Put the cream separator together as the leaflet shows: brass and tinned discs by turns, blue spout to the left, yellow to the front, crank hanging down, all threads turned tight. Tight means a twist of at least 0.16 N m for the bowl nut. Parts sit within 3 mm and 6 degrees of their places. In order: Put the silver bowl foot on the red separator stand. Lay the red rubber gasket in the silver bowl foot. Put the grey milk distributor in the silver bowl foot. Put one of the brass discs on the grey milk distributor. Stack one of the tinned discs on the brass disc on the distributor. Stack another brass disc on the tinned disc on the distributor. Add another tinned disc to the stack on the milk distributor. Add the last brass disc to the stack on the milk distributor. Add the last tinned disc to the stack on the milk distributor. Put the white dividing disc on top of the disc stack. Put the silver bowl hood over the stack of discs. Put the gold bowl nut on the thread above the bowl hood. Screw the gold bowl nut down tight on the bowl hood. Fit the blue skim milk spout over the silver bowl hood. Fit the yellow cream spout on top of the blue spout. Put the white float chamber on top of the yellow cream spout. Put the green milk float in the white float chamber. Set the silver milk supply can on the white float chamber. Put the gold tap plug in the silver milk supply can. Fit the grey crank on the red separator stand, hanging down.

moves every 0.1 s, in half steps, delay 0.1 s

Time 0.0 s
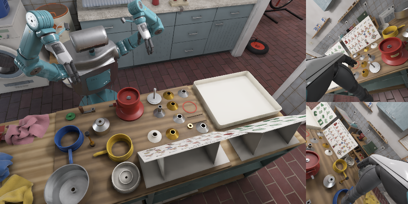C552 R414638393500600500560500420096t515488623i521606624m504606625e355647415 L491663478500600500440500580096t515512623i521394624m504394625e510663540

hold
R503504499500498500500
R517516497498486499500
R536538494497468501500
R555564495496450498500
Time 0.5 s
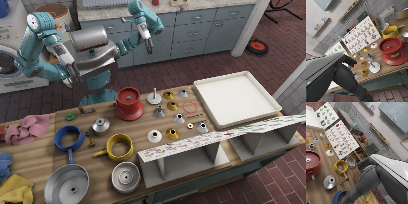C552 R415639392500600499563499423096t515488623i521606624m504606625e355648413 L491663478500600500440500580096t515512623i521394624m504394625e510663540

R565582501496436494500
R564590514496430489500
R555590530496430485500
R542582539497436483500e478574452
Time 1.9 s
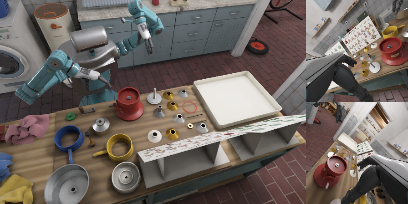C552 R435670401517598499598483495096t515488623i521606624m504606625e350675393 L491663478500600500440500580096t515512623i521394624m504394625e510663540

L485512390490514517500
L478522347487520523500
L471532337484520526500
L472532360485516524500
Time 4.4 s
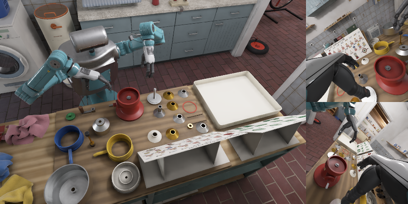C552 R435670401517598499598483495096t515488623i521606624m504606625e350675393 L496674438484599493461500592071t515497624i524413625m506409625e513670518

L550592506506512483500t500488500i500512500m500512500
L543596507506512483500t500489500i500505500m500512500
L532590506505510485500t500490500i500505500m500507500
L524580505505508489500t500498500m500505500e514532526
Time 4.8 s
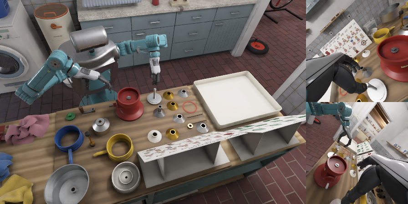C552 R435670401517598499598483495096t515488623i521606624m504606625e350675393 L507694439496600498469500595043t515483624i524425625m506424625e519680523

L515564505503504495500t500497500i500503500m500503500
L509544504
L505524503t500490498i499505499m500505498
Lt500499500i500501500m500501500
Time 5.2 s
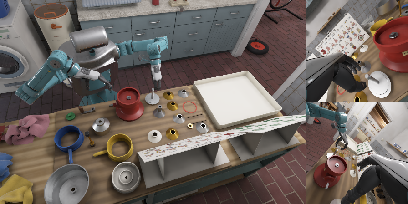C552 R435670401517598499598483495096t515488623i521606624m504606625e350675393 L510705440500600500471500596036t515479625i524428625m506428625e521686527

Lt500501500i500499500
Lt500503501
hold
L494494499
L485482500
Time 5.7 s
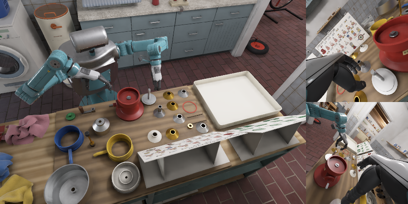C552 R435670401517598499598483495096t515488623i521606624m504606625e350675393 L510706440500600500471500596034t515478624i524429625m506429625e521687528

L470480497
L457490493
L458506492
L472516494
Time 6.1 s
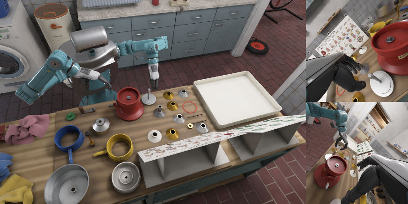C552 R435670401517598499598483495096t515488623i521606624m504606625e350675393 L504703439500600500471500596034t515478625i524429625m506429625e520685525

L486518498
hold
hold
hold
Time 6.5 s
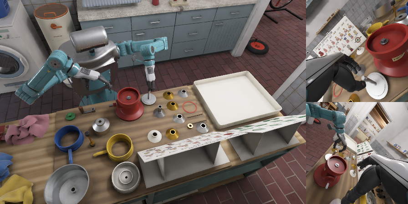C552 R435670401517598499598483495096t515488623i521606624m504606625e351675393 L500706438500600500471500596034t515478625i524429625m506429625e520686524

L500518500
L500536500
L502554501
L500562500
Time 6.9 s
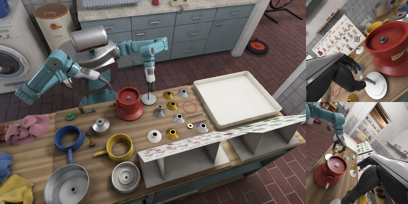C552 R435670401517598499598483495096t515488623i521606624m504606625e350675393 L500709438500600500471500596034t515478625i524429625m506429625e521687525

L500560500e506522511
L500550500e504516511
L500536500
L500528500
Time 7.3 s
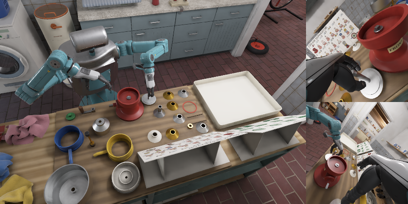C552 R435670401517598499598483495096t515488623i521606624m504606625e350675393 L500721438500600500471500596034t515478625i524429625m506429625e522692527

L500516500
hold
hold
Lt500496500i500502500m501503500
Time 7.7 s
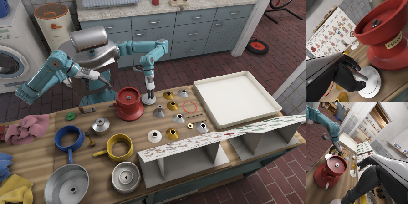C552 R435670401517598499598483495096t515488623i521606624m504606625e350675393 L500725438500600500471500596034t515478625i524429625m506429625e523694527

Lt500494500i500504500m501505500
Lt500494500i500504500m500505500
Lt500495500i500504500m500505500
Lt500495500i500504500m500505500
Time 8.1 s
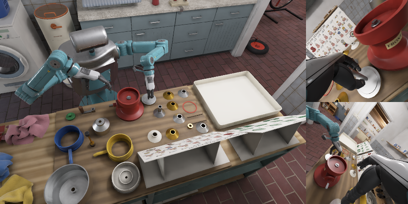C552 R435670401517598499598483495096t515488623i521606624m504606625e350675393 L500725439500600500471500596024t515472625i524432625m507434625e523694527

Lt500496500i500504500m500505500
Lt500495500i500504500m500505500
Lt500495500i500504500m500505500
Lt500495500i500505500m500505500
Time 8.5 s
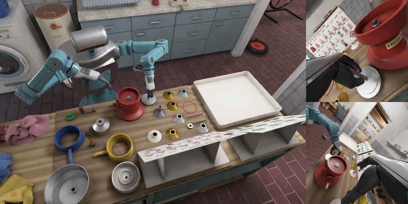C552 R435670401517598499598483495096t515488623i521606624m504606625e350675393 L500725438500600500471500596014t516467625i524437625m507440625e523694527

Lt500500499i500505500m500500499
Li500505500m500500499
Lt500496499i500501500m500503499
Lt500489498i499502499m499506499
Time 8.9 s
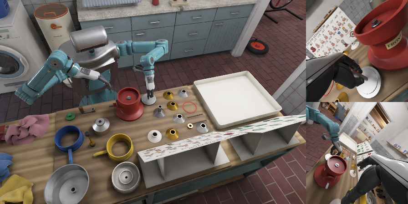C552 R435670401517598499598483495096t515488623i521606624m504606625e350675393 L500725438500600500471500596011t516467624i524442626m507440625e523694527

Lt501484495i499505497m499508497
hold
Lt501485495m500508496
hold
Li498506499
Lt501485495
Lm499509496
L500488500t501484494i499507497
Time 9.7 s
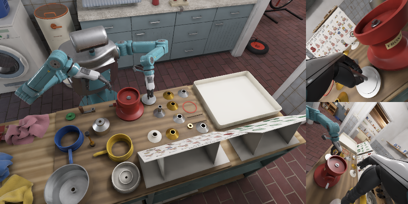C552 R435670401517598499598483495096t515488623i521606624m504606625e350675393 L500725439500600500471500596008t516464624i524442625m507442626e523694527

L500466500
L501436498t501483494
L500408496t501481493i498508497m500510495
L499394493
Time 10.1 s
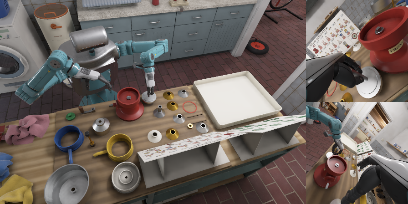C552 R435670401517598499598483495096t515488623i521606624m504606625e350675393 L501716438500600500471500596007t516464624i524442625m506442626e522691526

L499388488e480442471
L499388482e472440465
L497390472e469444453
L489398462e462444445
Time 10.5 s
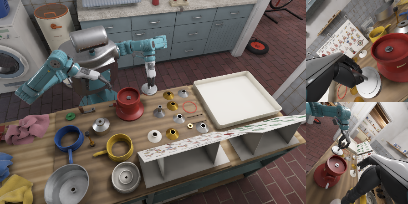C552 R435670401517598499598483495096t515488623i521606624m504606625e350674393 L501693435500600500471500596007t516464624i524442625m506442626e518680520

L477408450e450440435
L457428445e448450436
L429458448e449460439
L410490456e459476455
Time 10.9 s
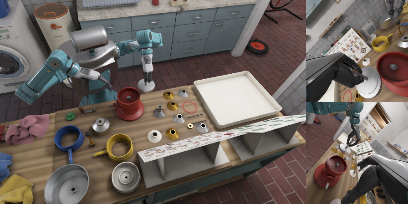C552 R435670401517598499598483495096t515488623i521606624m504606625e350674393 L496677426499600500471500596007t516464624i524442625m506442626e509669507

L400512469
L404530478
L422544482
L449550487
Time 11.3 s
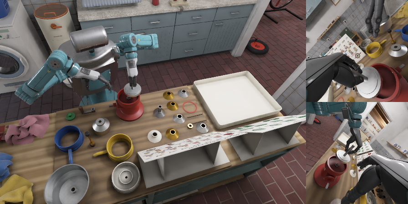C552 R435670401517598499598483495096t515488623i521606624m504606625e350675393 L474680419500600500471500596007t516464624i524442625m506442626e501666498

L478546494
L496532500
hold
L500502500
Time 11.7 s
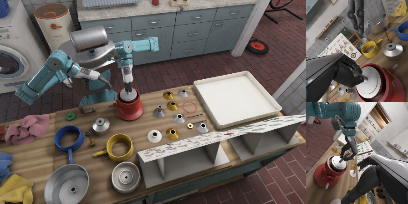C552 R435670401517598499598483495096t515488623i521606624m504606625e350675393 L470689417500600500471500596007t516464624i524442625m506442626e502669496

hold
hold
L500500500500492500500
L500502500498486499500
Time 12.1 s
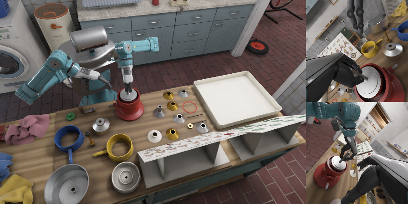C552 R435670401517598499598483495096t515488623i521606624m504606625e350675393 L470689417500600500470500596007t516464624i524442625m506442626e502669496

L499502502498482499500t500482494
L499504502498482499500e494488504
L500506500498486499500
L500508500498492499500
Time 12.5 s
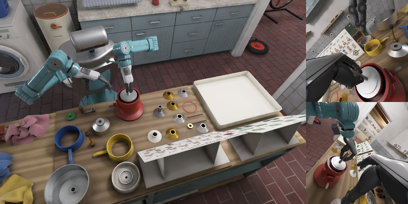C552 R435670401517598499598483495096t515488623i521606624m504606625e350675393 L470690417500600498459502591007t516464624i524442625m506442626e501668496

L500504500500496500500
L499502502
hold
hold
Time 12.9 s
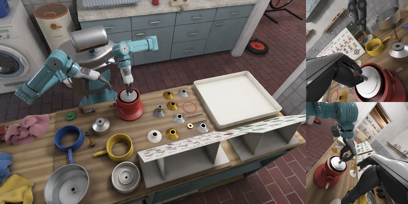C552 R435670401517598499598483495096t515488623i521606624m504606625e350675393 L469691417500600498456502590007t515464624i524442625m506441626e501667496

L502502501502514501500
L503502499502530501500
L503502499502536501500
L503502499502538501500
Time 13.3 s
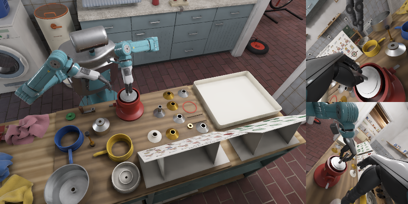C552 R435670401517598499598483495096t515488623i521606624m504606625e350675393 L470691417500600499469501595007t515464624i524442625m506441626e502669496

L500498500501538503500
L500496500501534503500
L500496500500522500500
L500496500500508500500
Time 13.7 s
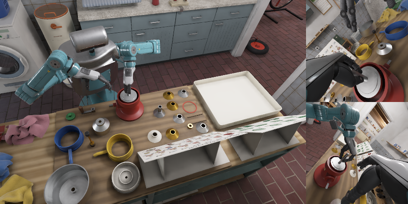C552 R435670401517598499598483495096t515488623i521606624m504606625e350675393 L470692417499600500494500600007t516464624i524442625m506442626e505674497

hold
hold
L500504500
L500508500
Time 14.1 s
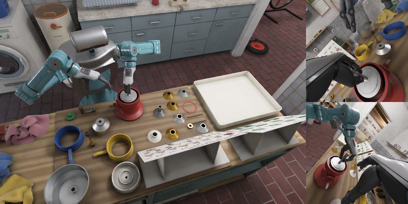C552 R435670401517598499598483495096t515488623i521606624m504606625e350675393 L470692417499600500495500600007t516464624i524442625m506442626e506674497

L500508500
hold
hold
L500502500t500487496i499506498m499508497
Lt500495499i500502499m500503499
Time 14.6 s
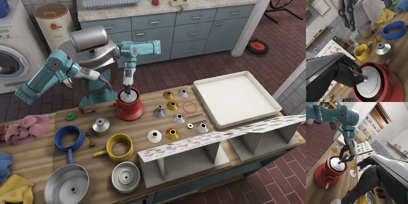C552 R435670401517598499598483495096t515488623i521606624m504606625e350675393 L470693417499600500495500600007t516464624i524442625m506442626e506675497

Lt500501500i500499500m500499500
L500502500t500501500i500498500m500498500
Lt500501500i500498500m500498500
Lt500501500i500498500m500497500
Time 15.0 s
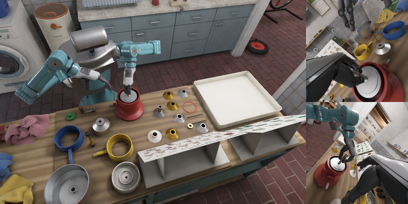C552 R435670401517598499598483495096t515488623i521606624m504606625e350675393 L470693417499600500495500600011t516466625i524440625m506441626e506675497

Lt500506499i500495500m500494500
Lt499512499i500489500m500490500
Li500491500m500491499
Lt499506500m500494500
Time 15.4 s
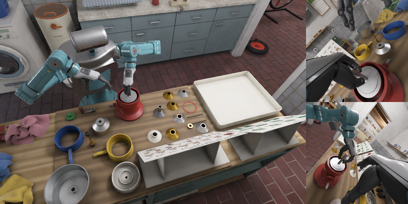C552 R435670401517598499598483495096t515488623i521606624m504606625e350675393 L470693417499600500495500600022t516472624i524434625m506434626e506675497

hold
hold
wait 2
L500480500
L500458500e487476500
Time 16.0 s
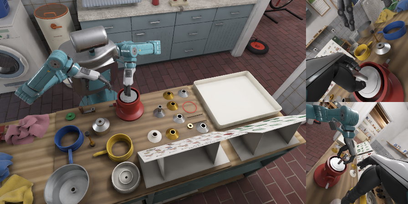C552 R435670401517598499598483495096t515488623i521606624m504606625e350675393 L470693417499600500495500600034t515478624i524429625m506428626e506675497

L500438500e477462498
L500430500
L500440500
L500454500
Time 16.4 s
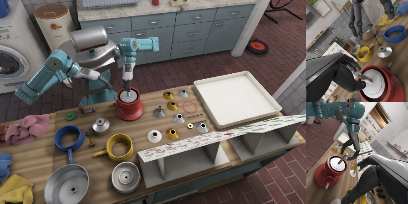C552 R435670401517598499598483495096t515488623i521606624m504606625e350675393 L470682417499600500495500600034t515478624i524429625m506428626e502669496

L500474500
L500492500
hold
hold
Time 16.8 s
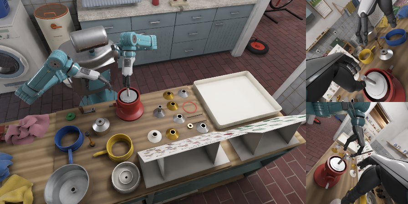C552 R435670401517598499598483495096t515488623i521606624m504606625e350675393 L470675417499600500495500600034t515478624i524429625m506428626e499666495

L500500500
Lt500501500i500498501m500501499
Lt500508501i498490502m499509494
Lt500520502i496478502m499524477
Lt501527500i494472499m500524462
Lt500526497i494477496m501515463
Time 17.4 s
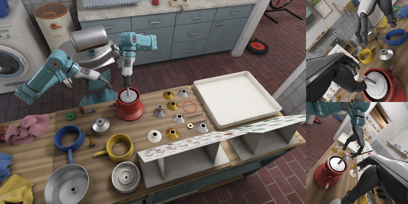C552 R435670401517598499598483495096t515488623i521606624m504606625e350675393 L470676417499600500495500600043t515487626i522417628m505441617e499666495

Li495488497m501505477
Li497495498m500503490
Lm500501494
Lm500500495
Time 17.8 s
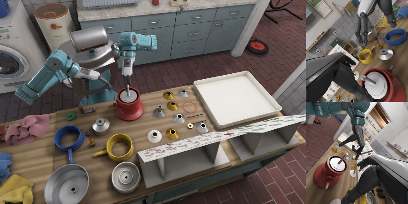C552 R435670401517598499598483495096t515488623i521606624m504606625e350675393 L470676417499600500495500600070t515511623i516395624m506457579e499666495

hold
L508508502t500495501i500507501
L525522503t500489502i500512501
L546538506500496504500t500487501i500510500
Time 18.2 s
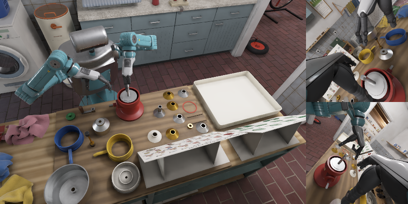C552 R435670401517598499598483495096t515488623i521606624m504606625e350675393 L470676417499600500495500600068t515511623i515399625m506457574e500666495

L567552509499488511500t500489499i500506498
L581560511499480517500t500490493i500507490
L588564514497476521500t500489487i500511483e553554548
L594562515496476522500t501489484i501510484e547548555
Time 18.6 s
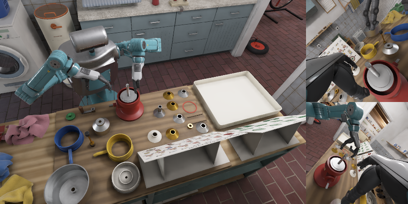C552 R435670401517598499598483495096t515488623i521606624m504606625e350675393 L483686419492600499487500599045t515495623i515413623m506457574e509675501

L598558516494476522500t501490488i501509491e542550557
L598552516493476521500t501488494i501510498
L600550517493476519500t501490498i501511500
L603548516493476519500t501489499i501505500
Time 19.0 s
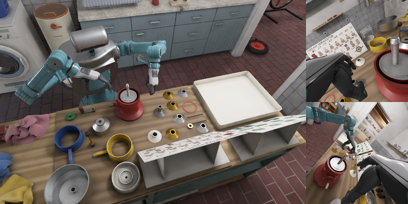C552 R435670401517598499598483495096t515488623i521606624m504606625e350675393 L502698422477597493470500595024t516481607i516427608m506457574e518685512

L604548517491476520500i501505500
L604548519491474520500t500501500i500501499
L601548520489474519500t500504499i501506498m500500499
L598548521490476517500t500502500i500502500m500499500e508530539
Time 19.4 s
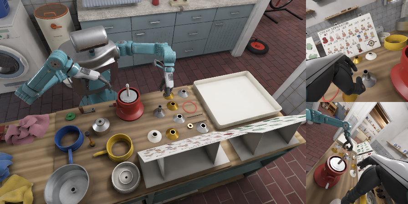C552 R435670401517598499598483495096t515488623i521606624m504606625e350675393 L523708425465592482454500589011t517471606i518434608m506457574e522695521

L598552521488476517500t500497500
L598554521488476517500m500500501
L596560522486476516500t500499499i500502499
L587562522486476516500t501496498i501505497m500500498
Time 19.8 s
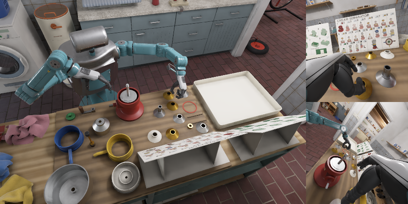C552 R435670401517598499598483495096t515488623i521606624m504606625e350675393 L544719429458585468439500579011t517472606i518436608m506456574e523702528

L574564521487478514500t500499500i500501500m501500500
L557556515490484508500t500497500i500502500m500500499
L538546509494490504500t500500501i499497501m500500501
L522528506
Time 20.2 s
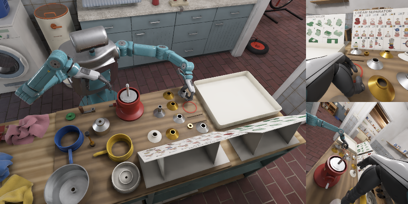C552 R435670401517598499598483495096t515488623i521606624m504606625e350675393 L559731433456577454428500570007t518469606i518439607m507457573e524709531

L508514502m500500501
hold
Lt500501500
hold
